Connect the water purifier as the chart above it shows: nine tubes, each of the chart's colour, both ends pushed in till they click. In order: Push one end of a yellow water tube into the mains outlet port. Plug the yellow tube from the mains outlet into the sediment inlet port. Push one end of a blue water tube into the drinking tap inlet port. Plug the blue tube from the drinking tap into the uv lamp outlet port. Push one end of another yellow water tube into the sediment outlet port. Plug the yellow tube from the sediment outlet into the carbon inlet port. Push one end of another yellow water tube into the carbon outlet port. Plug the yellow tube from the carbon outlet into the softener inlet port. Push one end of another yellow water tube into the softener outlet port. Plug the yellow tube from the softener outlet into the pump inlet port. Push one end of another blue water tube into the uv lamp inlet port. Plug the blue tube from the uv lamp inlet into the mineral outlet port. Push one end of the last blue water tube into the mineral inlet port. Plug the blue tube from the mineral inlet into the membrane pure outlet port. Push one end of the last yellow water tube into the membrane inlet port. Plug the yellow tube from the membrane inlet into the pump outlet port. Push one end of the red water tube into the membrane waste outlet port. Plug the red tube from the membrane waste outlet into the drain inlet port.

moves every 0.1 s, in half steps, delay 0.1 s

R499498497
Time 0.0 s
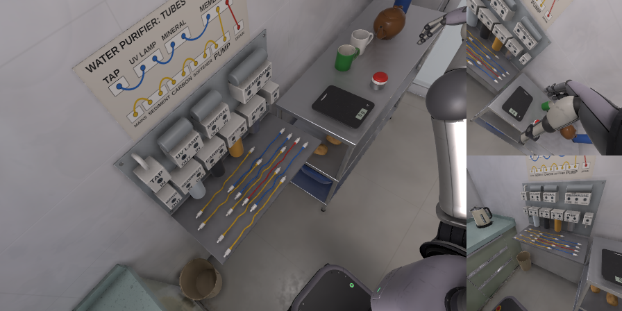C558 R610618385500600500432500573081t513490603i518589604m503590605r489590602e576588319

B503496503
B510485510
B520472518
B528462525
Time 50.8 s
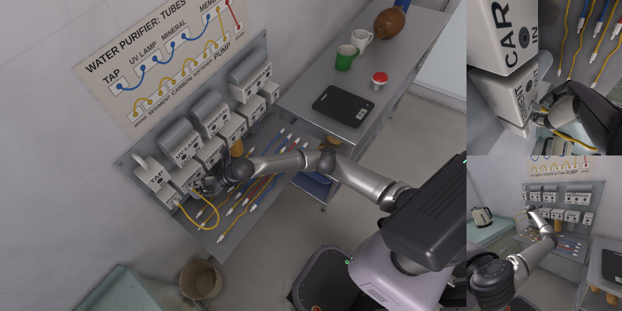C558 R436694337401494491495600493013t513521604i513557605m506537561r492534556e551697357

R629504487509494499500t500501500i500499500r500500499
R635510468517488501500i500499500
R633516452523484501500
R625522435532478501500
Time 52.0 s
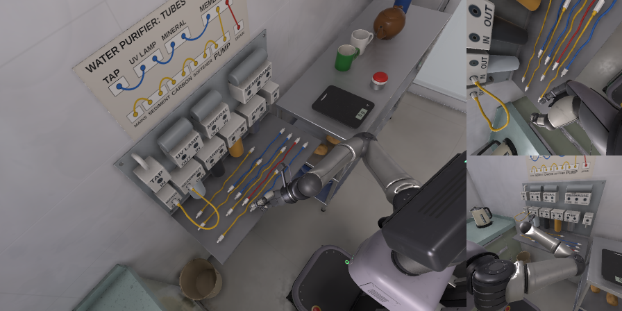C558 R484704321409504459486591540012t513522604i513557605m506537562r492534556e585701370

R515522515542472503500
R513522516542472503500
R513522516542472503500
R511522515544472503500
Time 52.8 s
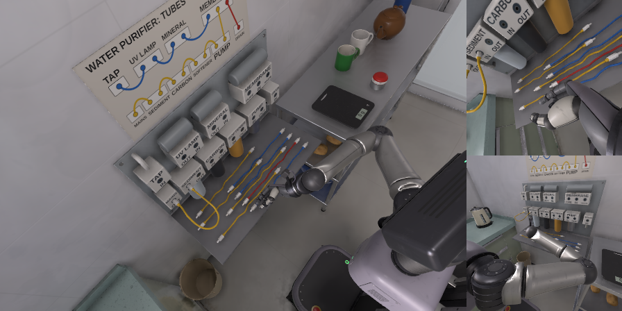C558 R489712325425526439465562570012t513522604i513557605m506537562r492534556e595697372

R512522514542472503500
R511522515542474503500
R512520514542474503500
R512520514544472503500
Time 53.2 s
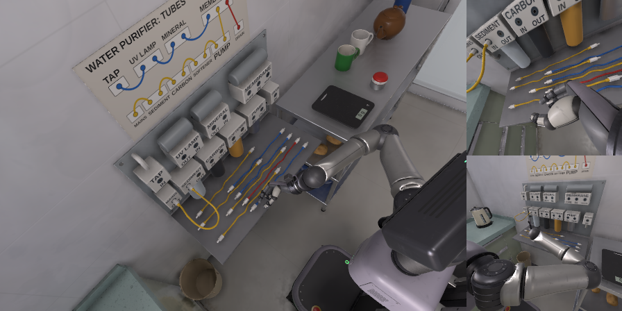C558 R492716328434540436453544576012t513522604i513557605m506537562r492534556e599695372

R512520512544472503500
R512520512544472503500
R512522512542472503500
R512524512542472503500
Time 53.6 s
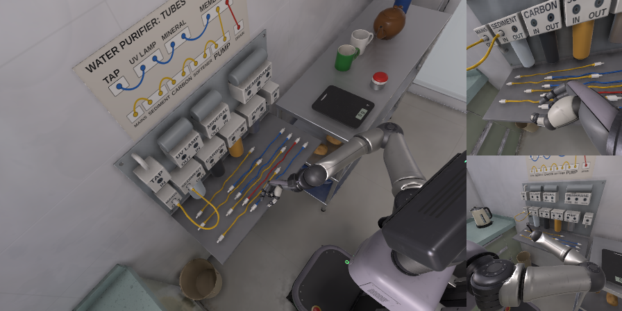C558 R494720330443554438440524576012t513522604i513557605m506537562r492534556e601693372

R502530512542474503500
R484544506542474503500
R461558501534478501500e457528499
R436568493522486500500e432540497
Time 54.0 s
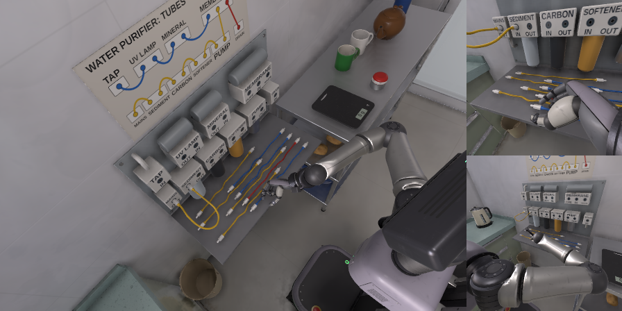C558 R494726332451567444428505570012t513522604i513557605m506537562r492534556e600694372

R436560488511492500500
R456540490504498500500
hold
R494504498
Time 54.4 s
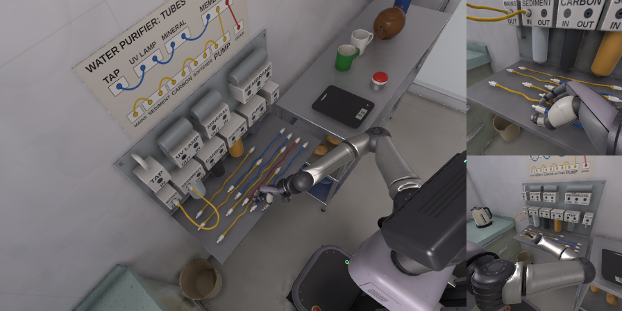C558 R485735331454571447425501566012t513522604i513557605m506537562r492534556e591699371

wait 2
R499498497
hold
R497504503
R491514516
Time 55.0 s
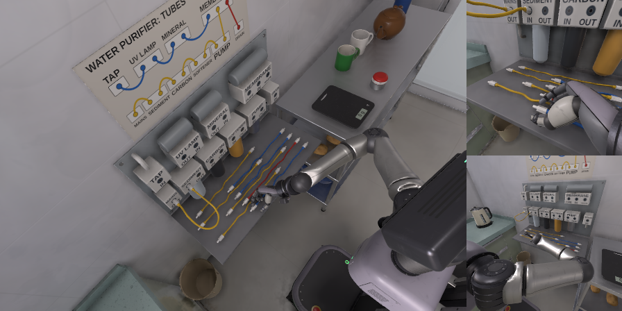C558 R485735331453571447425500566012t513522604i513557605m506537562r492534556e591699371

R487524521
R490526518
R498522506
R507514494
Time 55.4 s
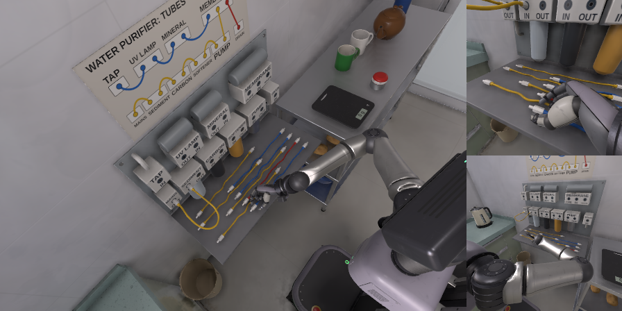C558 R483739334454571447425500566012t513522604i513557605m506537562r492534556e590700371

R509508489
R506504492
R499506497
R497510501
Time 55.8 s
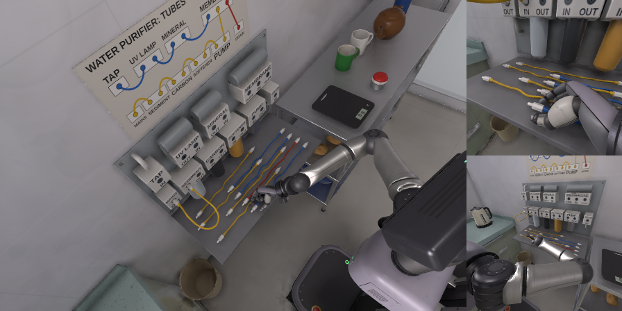C558 R485740333453571447425500566012t513522604i513557605m506537562r492534556e591701371

R497512501
R498508499
hold
hold
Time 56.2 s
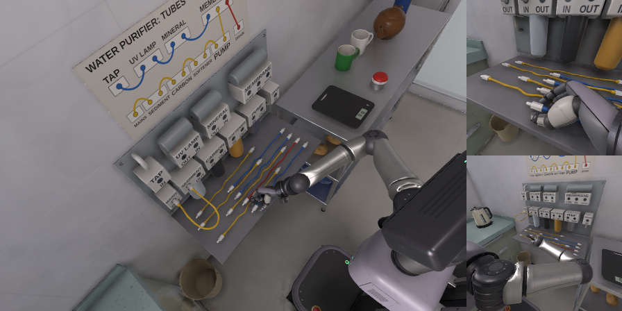C558 R484742334453571447425500566012t513522604i513557605m506537562r492534556e591701371

R499504497500500500500t499504500i500496500
hold
Rt499505500i500495500
Rt499505500i500495500
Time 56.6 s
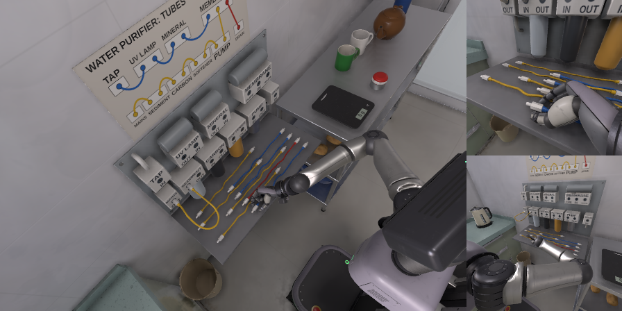C558 R484742334453571447425500566008t514525605i513554606m506537562r492534556e591701371

Rt499505500i500495500
Rt499505500i500494500
Rt499502500
Rt500506498i501493498r500500499
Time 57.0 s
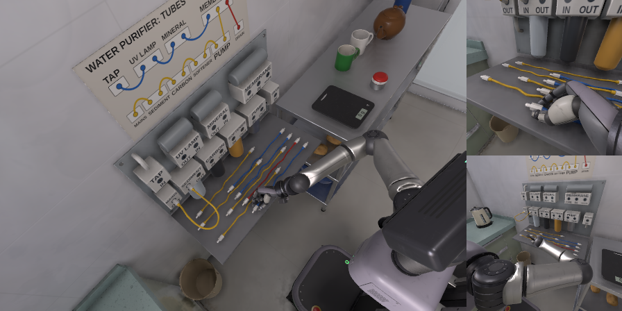C558 R484742334453571447425500566004t514528605i513552607m506537562r492534556e591701371

Rt500511496i502488495m500500498r500500497
Rt501515494i503484493m500500497
hold
Rt500515495i502485495m500500497r500500498
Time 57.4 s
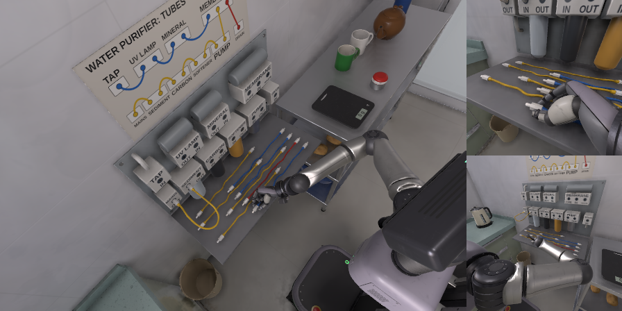C558 R484742334453571447425500566002t514529604i514550605m506537559r492534553e591701371

Rr500500498
Rm500500497r500500498
hold
Rm500500497r500500498
hold
R499496497
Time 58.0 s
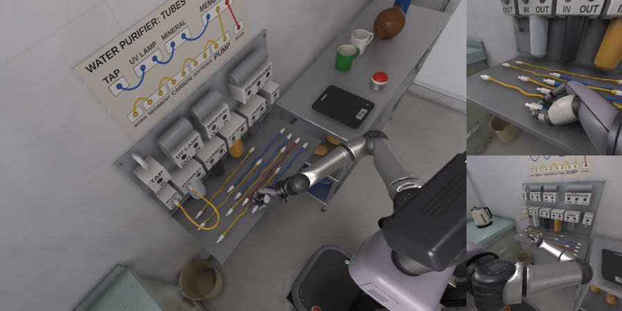C558 R484742334453571447425500566002t514529604i514550606m506537555r492534550e591701371

R499486497m500501498r500501498
R500470496495500507500
R501452492487498516500t501511497i501489496
R504438484478496526500t501507498i501493498r500501499e533506499
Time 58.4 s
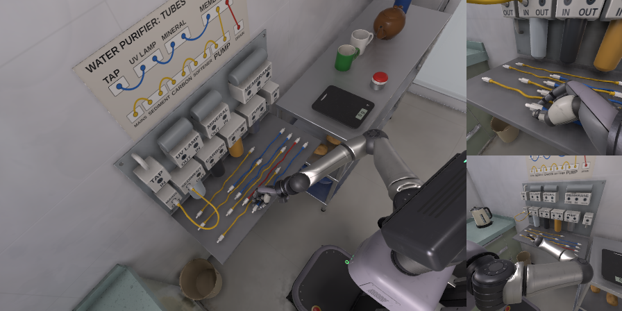C558 R484738333451568445425500566003t513528605i513550606m506538553r492535548e592700371

R508428480473494532500m500500501e541514495
R512416472470496535500i501493498r500501500
R512404470471496538500t501509497i501492497
R514394467470498540500t500508498r500500501
